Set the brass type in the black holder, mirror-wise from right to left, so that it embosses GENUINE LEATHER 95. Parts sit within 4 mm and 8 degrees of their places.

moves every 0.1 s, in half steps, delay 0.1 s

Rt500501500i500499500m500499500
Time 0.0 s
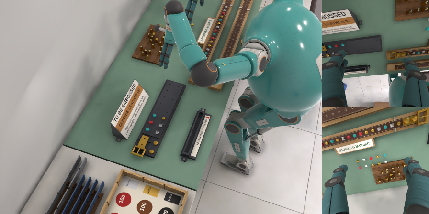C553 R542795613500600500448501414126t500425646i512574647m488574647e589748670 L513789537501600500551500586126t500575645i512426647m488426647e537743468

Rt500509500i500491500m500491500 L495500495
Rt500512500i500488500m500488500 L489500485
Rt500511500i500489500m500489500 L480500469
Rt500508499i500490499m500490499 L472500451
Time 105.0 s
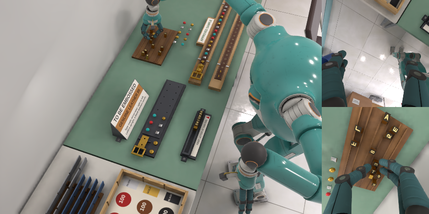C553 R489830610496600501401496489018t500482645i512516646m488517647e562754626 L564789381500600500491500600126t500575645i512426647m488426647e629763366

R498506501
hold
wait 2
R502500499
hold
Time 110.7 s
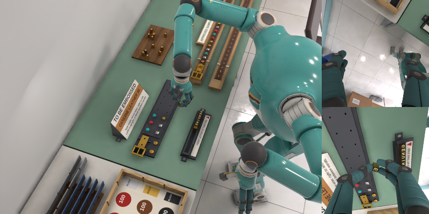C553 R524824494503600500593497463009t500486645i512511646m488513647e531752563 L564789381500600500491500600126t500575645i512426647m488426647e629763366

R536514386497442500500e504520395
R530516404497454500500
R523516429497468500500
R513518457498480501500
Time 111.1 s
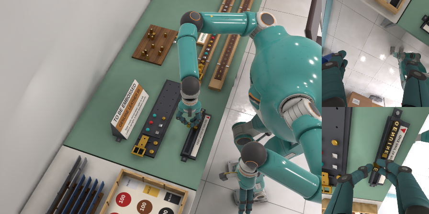C553 R531827471504600500600496503009t500486645i512511646m488513647e532757543 L564789381500600500491500600126t500575645i512426647m488426647e629763366

R507518478498488501500
R503516492
R499510498
Rt500502500m500495498
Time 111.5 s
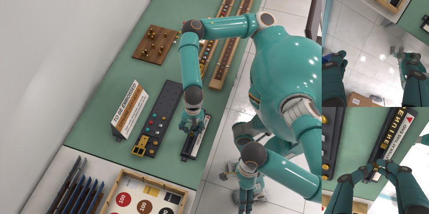C553 R533831466504600500599496510009t500486645i512511646m488513647e532759540 L564789381500600500491500600126t500575645i512426647m488426647e629763366

R500500500
R500500500500498500500
hold
hold
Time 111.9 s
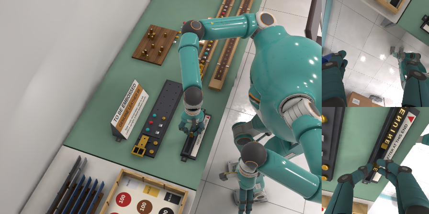C553 R533831466504600499599496511009t500486646i512511646m488512647e532760540 L564789381500600500491500600126t500575645i512426647m488426647e629763366

hold
R504508499502500499500
R506516498502498499500
R502516499502498499500
R499512498
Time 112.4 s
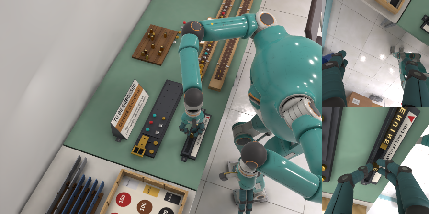C553 R533833466504600500599496512009t500486646i512511646m488512647e532761539 L564789381500600500491500600126t500575645i512426647m488426647e629763366

R500512500
R501514502
R500514500
R500512500e500502497
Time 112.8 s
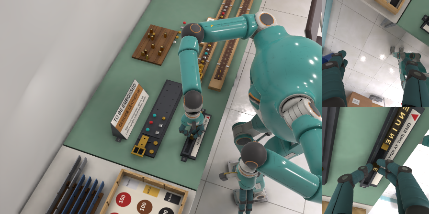C553 R533836466505600501599495512009t500486646i512511646m488512647e532763539 L564789381500600500491500600126t500575645i512426647m488426647e629763366

R500508500e502494499
Re500500497
Rt500504499i500499500m500496499
hold
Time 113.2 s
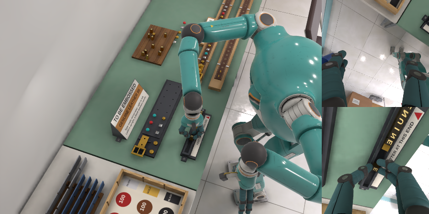C553 R533838466505600501599495512009t500485646i512511646m488512647e532763539 L564789381500600500491500600126t500575645i512426647m488426647e629763366

Rt500503499m500497499
R502500499t500501500i500501500m500499500
Rt500499500m500501500
Rt500497500i500503500m500502500
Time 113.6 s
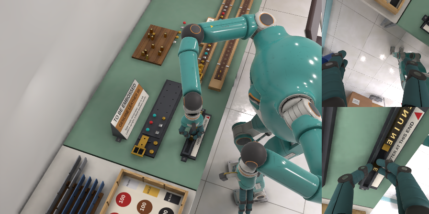C553 R533838466505600501599495512009t500485646i512511646m488513647e532763539 L564789381500600500491500600126t500575645i512426647m488426647e629763366

Rt500496499i500504500m500503499
Ri500503500
Rt500498500m500503500
Ri500502500
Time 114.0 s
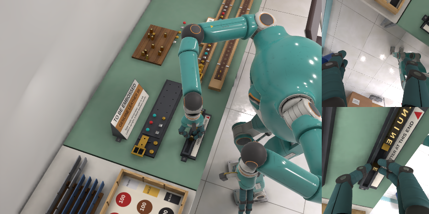C553 R533838466505600500599495512016t500481645i512514646m488516646e532763539 L564789381500600500491500600126t500575645i512426647m488426647e629763366

Rt500501500i500502501
R503500500t500501500
R503498500
R500490500i500501500
R500480500
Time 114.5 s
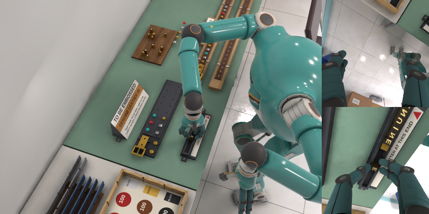C553 R534837466505600501599495512017t500482646i512516647m488517647e532763539 L564789381500600500491500600126t500575645i512426647m488426647e629763366

R498466504500504500500
R493456514500510500500
R482460543500518500500e493470541
R471472570500524500500e488472572
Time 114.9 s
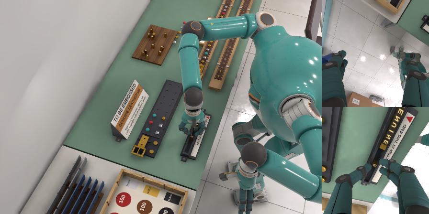C553 R533830468504600500600496507018t500482646i512517646m488517647e532758544 L564789381500600500491500600126t500575645i512426647m488426647e629763366

R461482595501532502500e490476594
R456486608501538502500e494480602
R455488612501542502500e500484606
R455492612500546500500e508486603
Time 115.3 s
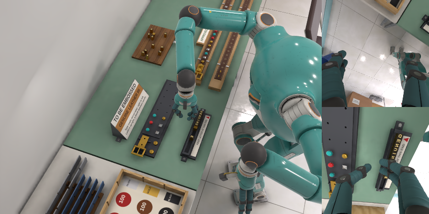C553 R524825490503600499598497481018t500482646i512517646m488517647e530753566 L564789381500600500491500600126t500575645i512426647m488426647e629764366

R455494612500550500500e514492600
R455496612503550500500e521490596
R455498612503552500500e526492589
R455498612500554500500e530500588
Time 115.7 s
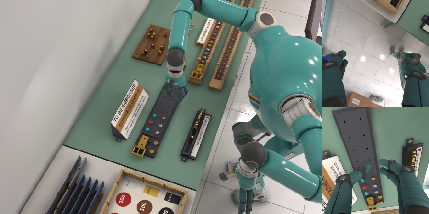C553 R515824511502600499587497450018t500482646i512517646m488517647e533751583 L564789381500600500491500600126t500575645i512426647m488426647e629763366

R456500613500554500500e534500584
R456502613501552502500e536500575
R453504613501552502500e537500566
R455506612500550500500
